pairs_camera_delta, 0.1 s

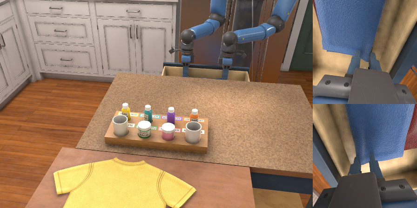R 168 -172 1666, -1 88 48, -16 47 -87, 24. L 388 -152 1635, -1 88 48, 16 -47 87, 24. Base. Camera 1541, -1 -82 -57

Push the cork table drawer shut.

R: position x=+0 y=-2 z=-2 | L: position x=+0 y=-2 z=-2 | base forward=+0 left=+0 turn_left=+0.0
